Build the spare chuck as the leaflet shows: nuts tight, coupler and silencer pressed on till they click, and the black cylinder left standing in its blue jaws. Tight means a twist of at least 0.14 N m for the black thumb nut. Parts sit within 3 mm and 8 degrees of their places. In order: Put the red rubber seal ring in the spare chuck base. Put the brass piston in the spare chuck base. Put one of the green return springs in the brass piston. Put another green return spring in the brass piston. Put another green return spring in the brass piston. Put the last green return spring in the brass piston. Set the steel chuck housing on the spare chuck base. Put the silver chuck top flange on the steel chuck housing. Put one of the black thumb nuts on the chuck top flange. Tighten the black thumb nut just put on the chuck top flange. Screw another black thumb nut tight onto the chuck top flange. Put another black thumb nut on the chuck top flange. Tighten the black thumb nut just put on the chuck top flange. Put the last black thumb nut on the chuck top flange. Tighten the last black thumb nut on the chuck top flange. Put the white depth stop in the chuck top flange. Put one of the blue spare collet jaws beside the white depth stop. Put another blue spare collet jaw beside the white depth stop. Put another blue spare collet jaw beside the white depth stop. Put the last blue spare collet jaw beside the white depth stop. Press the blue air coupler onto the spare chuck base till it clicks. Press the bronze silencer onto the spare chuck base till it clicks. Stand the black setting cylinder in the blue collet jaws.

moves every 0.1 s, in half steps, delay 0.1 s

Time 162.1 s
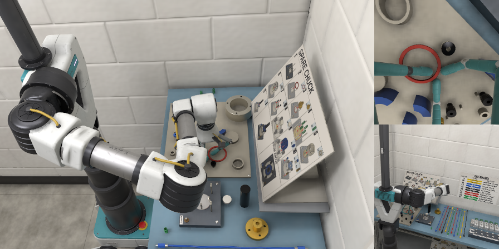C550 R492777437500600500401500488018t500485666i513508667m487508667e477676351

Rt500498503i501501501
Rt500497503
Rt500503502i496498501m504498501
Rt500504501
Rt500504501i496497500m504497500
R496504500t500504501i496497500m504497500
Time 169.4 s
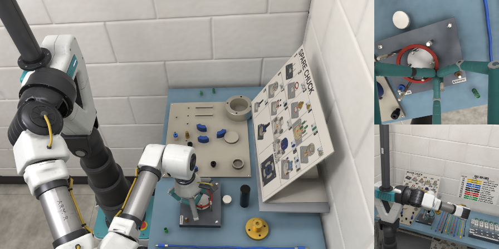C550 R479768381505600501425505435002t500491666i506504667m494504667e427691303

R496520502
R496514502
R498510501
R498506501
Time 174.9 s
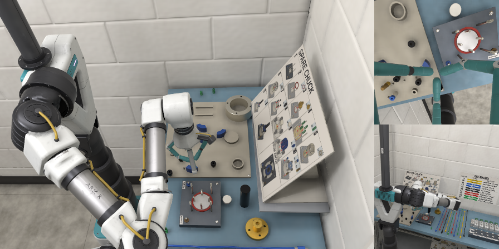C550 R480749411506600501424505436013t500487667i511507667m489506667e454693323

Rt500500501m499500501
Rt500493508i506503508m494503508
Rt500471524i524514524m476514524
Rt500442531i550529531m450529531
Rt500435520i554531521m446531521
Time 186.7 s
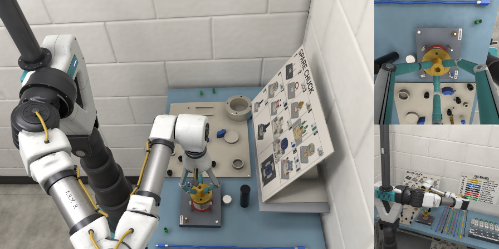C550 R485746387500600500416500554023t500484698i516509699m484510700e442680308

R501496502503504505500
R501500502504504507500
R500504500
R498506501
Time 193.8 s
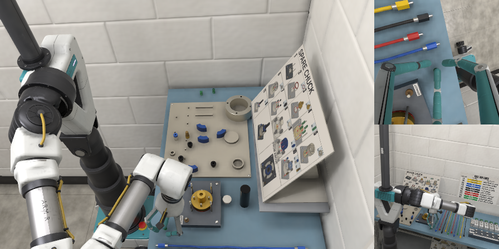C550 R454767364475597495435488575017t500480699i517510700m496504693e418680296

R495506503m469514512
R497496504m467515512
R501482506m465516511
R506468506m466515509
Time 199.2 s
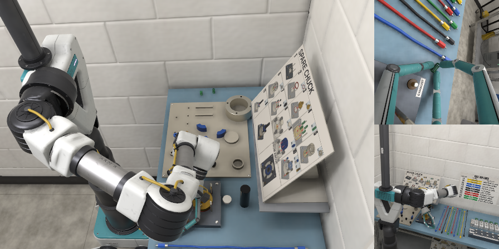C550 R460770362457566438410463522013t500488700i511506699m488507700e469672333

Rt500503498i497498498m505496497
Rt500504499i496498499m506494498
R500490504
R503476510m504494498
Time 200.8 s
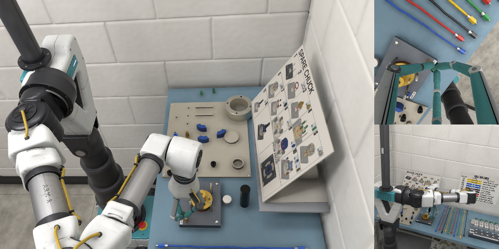C550 R472749368489599498401489500008t500489700i506504698m490507700e427658297

R542498507557496462500
R537500509552498465500
R526500515543498470500
R513500520536498474500
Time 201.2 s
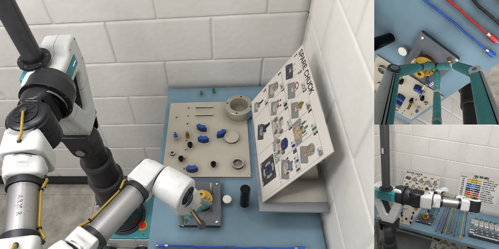C550 R480749371510595531401511498008t500489700i506504698m490507700e405660291

R498500526531498478500
R488502529530500479500
R488506529526500481500
R497512524523500483500
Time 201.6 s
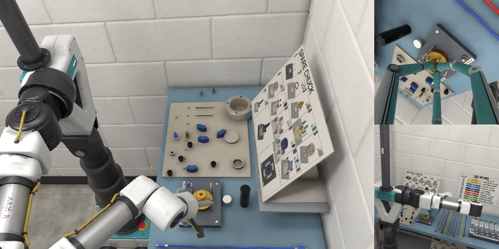C550 R482749375522584549403525500008t500489700i506504698m490507700e395661289

R504520516518500488500
R506528511
R501528506506500494500
hold
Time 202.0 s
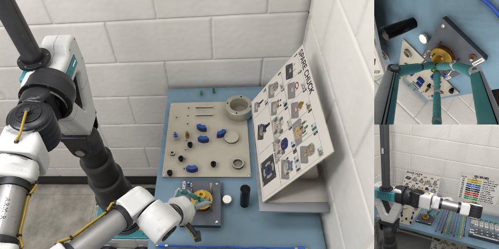C550 R483751379528576558405532504008t500489700i506504698m490507700e392661289

R497506504
R497500504500500500500
hold
hold
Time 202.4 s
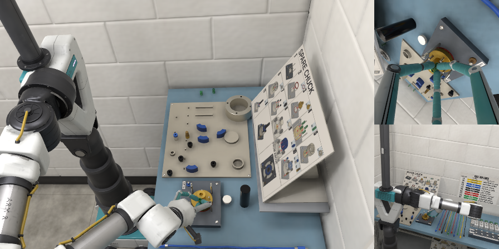C550 R483754379529575559406534504008t500489700i506504698m490507700e392662289

hold
R499500503500496500500
R501502502501494502500
R504504503
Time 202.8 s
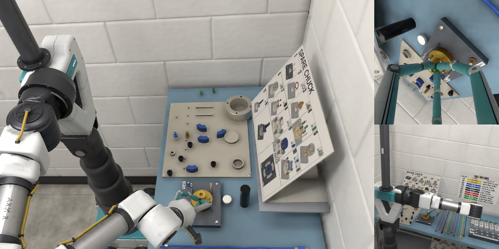C550 R483754379528575560406533503008t500489700i506504698m490507700e393662289

R501508502
R499510503
R497512504
R497510504
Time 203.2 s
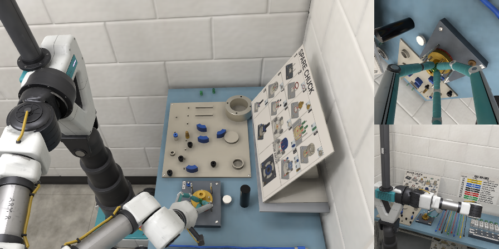C550 R484755379527575561405532502008t500489700i506504698m490507700e394662289

R497510504
R497506504
hold
hold
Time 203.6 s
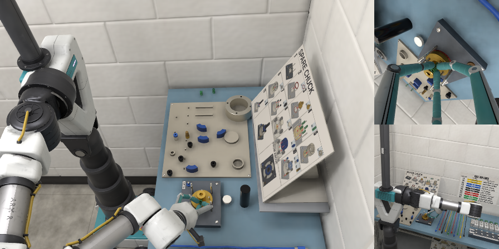C550 R484757379527575561405532501008t500489700i506504698m490507700e395662290

hold
Rt500502499m502497499
Rt500501500m500500501
Rt500499500i501501500m499500500
Rt500498500i502501500m499500500
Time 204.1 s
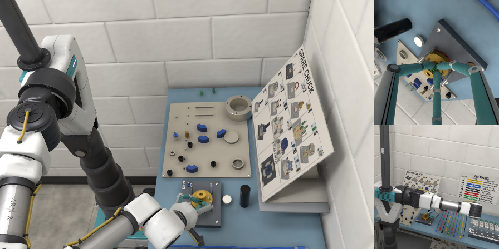C550 R484757379527575561405532502009t500488700i506504698m489508701e395663290

Rt500497500i503502500m498501499
Rt500497500i503502500m497501500
Rt500494500i508504501m494503500
Ri508504501m496502500
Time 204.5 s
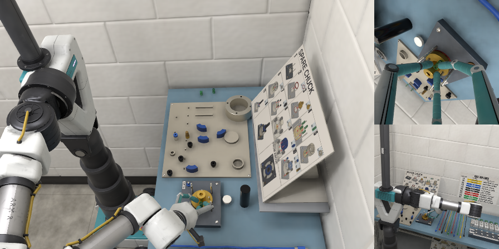C550 R484757379527575561405532502016t500484700i509506698m486509700e395663290

Ri506503501
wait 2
R497496504
R496488502
R496474500
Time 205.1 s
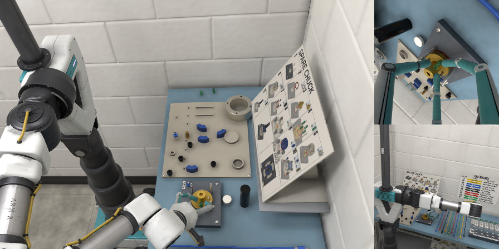C550 R484757379527575561405532502027t500480700i516510699m483510700e395662290

R494456510501502502500
R494440531498504505500
R499436562500510512500
R506442595498516522500
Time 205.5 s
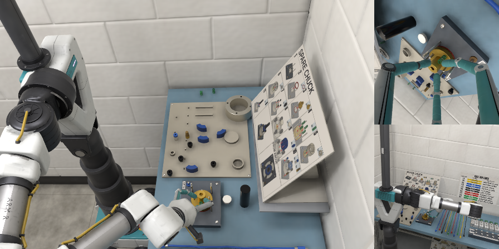C550 R483751380527575560405532503027t500480700i516510699m483510700e393662289

R516456621499522528500e610500513
R524468635498526533500e647496527
R531480640497532536500
R534488641494536540500
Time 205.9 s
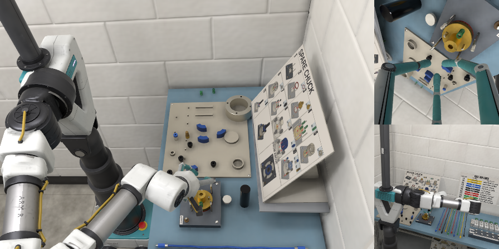C550 R485744397522579557402518513027t500480700i516510699m483510700e410662291

R535494643494540540500
R535496643493542542500
R532496642492546543500
R527496642490548544500e651496627
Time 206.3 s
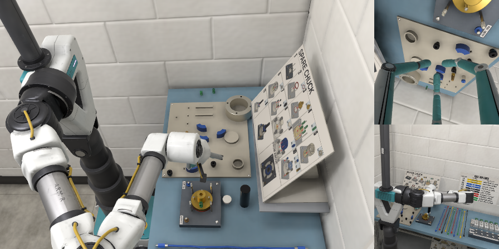C550 R491743420514585550406496534027t500480700i516510699m483510700e441662304

R521496643486550542500e638490637
R515496644485552540500e624490649
R507496647485552540500e607488651
R500496646484554538500
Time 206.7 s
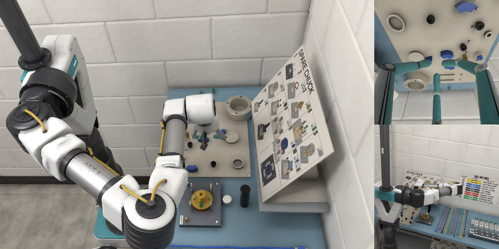C550 R495743443504591541423477559027t500480700i516510699m483510700e466661327

R493496645482552537500
R485496645481552536500
R480498643479552532500
R475498643480550529500e535496668
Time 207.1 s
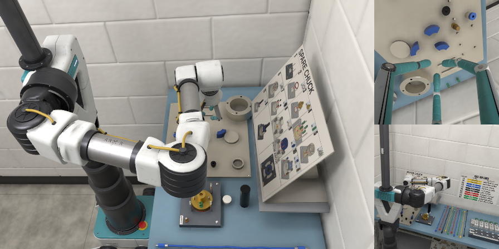C550 R494743467494595532451470582027t500480700i516510699m483510700e481660356

R475502643479548528500e521496668
R477508642479546525500
R481520640480542522500
R488536636480538518500
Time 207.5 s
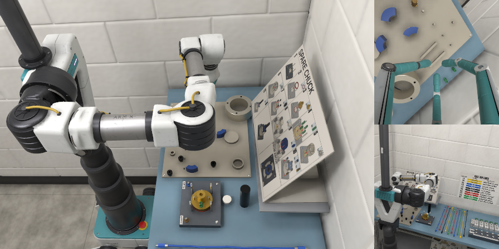C550 R490744491485596523481475595027t500480700i516510699m483510700e486659385

R492550623483534514500
R495560603485528510500e465538637
R495560575490520507500e468536604
R495552549
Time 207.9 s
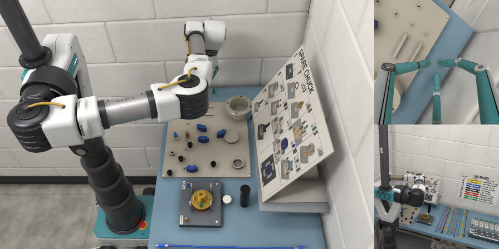C550 R488751511479597515504485599027t500480700i516510699m483510700e482665412

R496536525
hold
R498506501
hold
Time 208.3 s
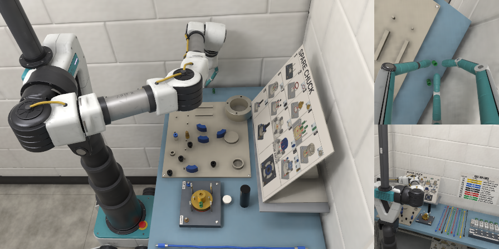C550 R488759518478596514509488599027t500480700i516510699m483510700e478669421

hold
hold
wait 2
R498498496
hold
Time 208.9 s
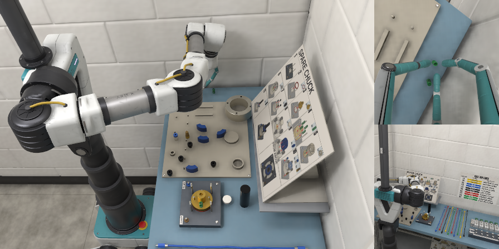C550 R488759518478597514508487599027t500480700i516510699m483510700e478669420

hold
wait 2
R496508502
R493518504500502500500
R489532506
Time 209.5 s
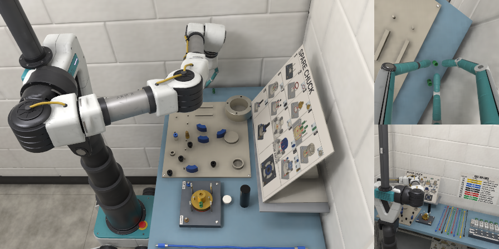C550 R488759517478597514508487599027t500480700i516510699m483510700e479669420

R489540508
R488540507
R489532506499500498500
R493518504
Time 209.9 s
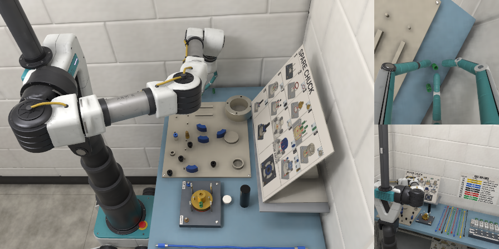C550 R486766518478596514509487599027t500480700i516510699m483510700e477673422

hold
hold
hold
Rt500503500i498499501m503498500
Rt500506500i497498501m505496500
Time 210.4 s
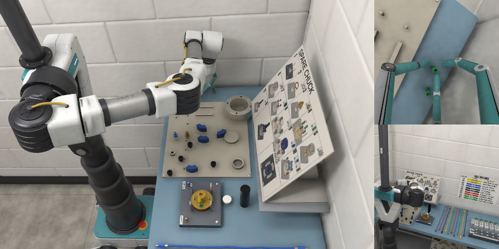C550 R486768519479597514509488599027t500480700i516510699m483510700e477675423

Ri496497500m505496500
Rt500506500i495497500m505497500
Rt500503499i496498499m504498499
Rt500505498i494497497m506496497
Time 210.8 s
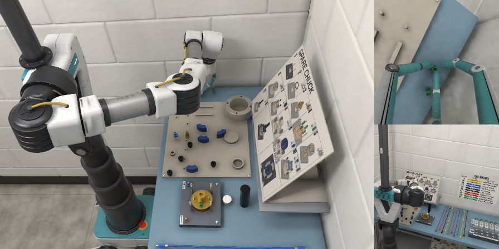C550 R486768519479597514509488599016t500486700i513507700m488507700e477675423

R497496499i496498498
R498484496t500505499i496498499m505495498
R500468491
R502454470t500504499e519466464
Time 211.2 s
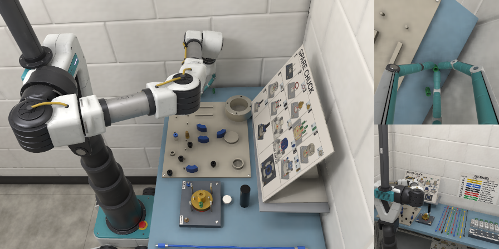C550 R486768519479597514509488599009t500488699i508505698m490507699e477675422

R504452445500498500500
R509458413500494500500
R511470387500492500500
R513478370500490500500e530478379
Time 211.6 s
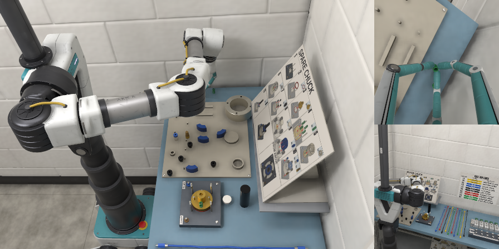C550 R487761511479597514508488599009t500488699i507505698m490507699e481669414

R514484363498490501500e521478372
R514484363498488501500m504494498e513480374
R514484363499486503500e506484378
R510484364499486503500e499484377
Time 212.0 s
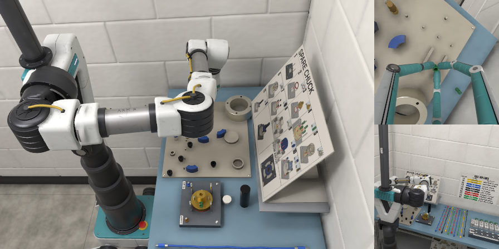C550 R489758489479597513502487599009t500488699i507505698m490506699e485665392

R508482364498484501500e493478379
R503484364498484501500e488476386
R497484365498484501500e481482385
R493484365498484501500e474484385
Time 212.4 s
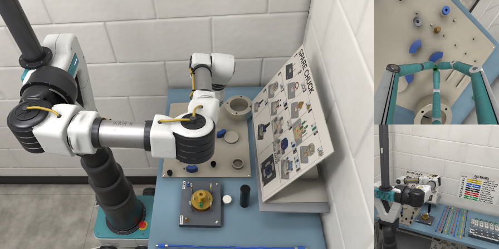C550 R491755465477597511494487599009t500488699i507504698m490506699e484661371

R488484365498484501500e467482386
R482484366498484501500
R477484367498484501500
R472482369498486501500
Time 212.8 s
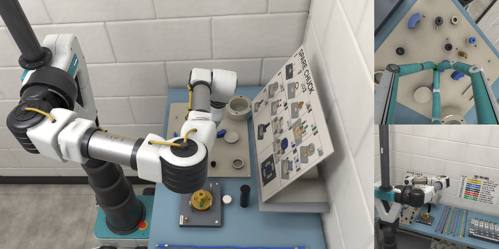C550 R490753442476597509485487598009t500488699i507504698m490506699e479658351

R469482369498486501500e439482388
R465484369498486501500e432482391
R465484369498486501500e426486397
R463484370498488501500e419486396
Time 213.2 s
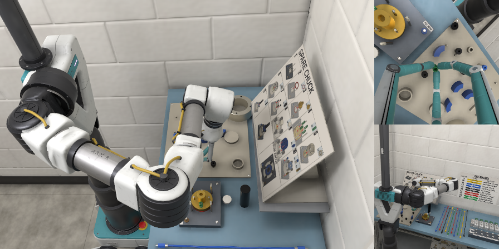C550 R485750419476597507477487596009t500488699i507504698m490506699e469656332

R463486374498490501500
R466494387499492503500
R472502406499494503500
R481516435498496501500
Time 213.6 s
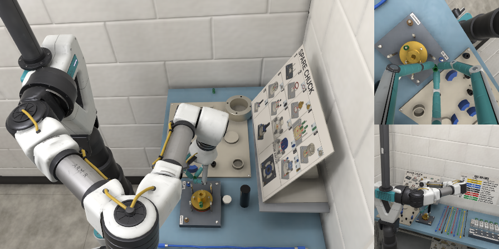C550 R479748397475597506471487595009t500488699i507504698m490506699e455654315

R489524463
R494518485
hold
hold
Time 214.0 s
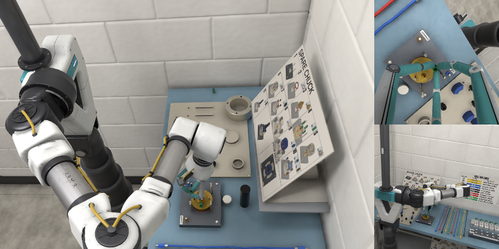C550 R477751388475597505469487594009t500488699i507504698m490506699e449656310

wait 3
R499498503
R498498505
hold
Ri499498499
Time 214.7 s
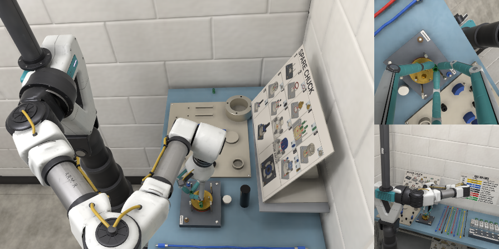C550 R477752388475597505469487594009t500488699i507504698m490506699e449656310

hold
hold
R500500500504494498500
R504502498511486494500
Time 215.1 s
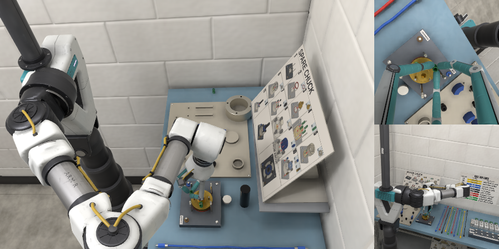C550 R477752388475597505469487594009t500488699i507504698m490506699e449656310

R504504498513484491500
R502506499510488493500
R500508500
R499510503
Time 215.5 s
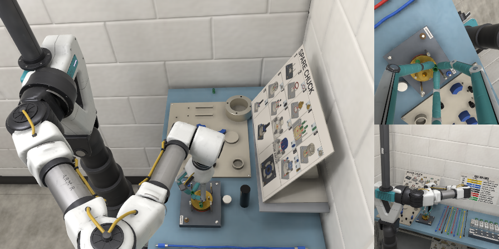C550 R478753388478597509462483591009t500488699i507504698m490506699e446657308

R499510503
R497510504
R497510504
R499510503
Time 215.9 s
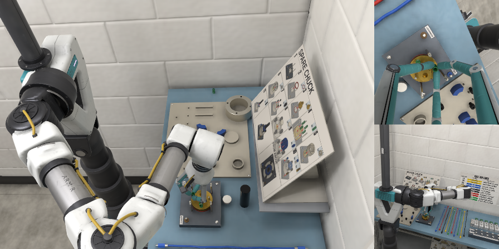C550 R478755388478597509461483590009t500488699i507504698m490506699e446658308

R499510503
R498510501
R496510502e496502497
R496512502e496502497
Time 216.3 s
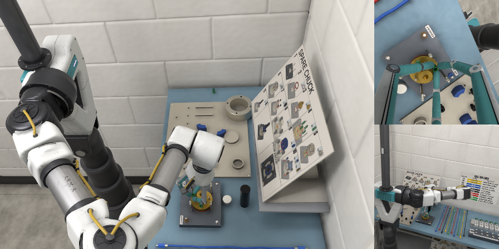C550 R478757388478597509461483590009t500488699i507504698m490506699e446659308

R497508504e500500500
hold
R499500503
hold
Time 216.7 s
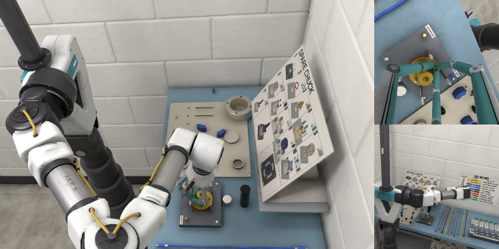C550 R478759388478597509461483590009t500488699i507504698m490506699e447659308

hold
Rt500503499i499500500m503497499
Rt500501500m501499500
Rt500499500i501500500m499500500
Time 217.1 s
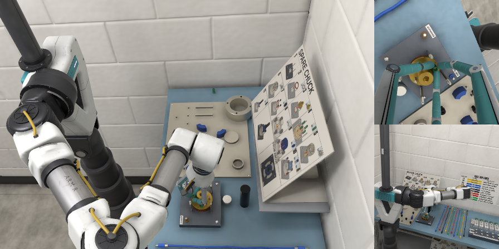C550 R478759388478597509461483590009t500488699i507504698m489506699e447659308

Ri501500500m499500500
Rt500498500i502501500m498501500
Rt500497500i503502500
hold
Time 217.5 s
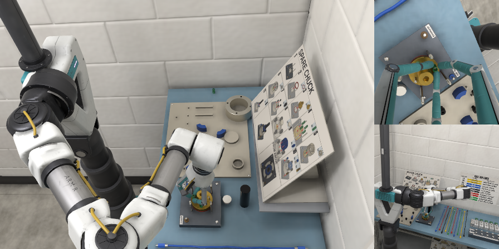C550 R478759388478597509461483590012t500486700i508505698m488507700e447659308

Rt500499500i503502501m499501500
Ri503502501
R498496501
R498494501
R498480501
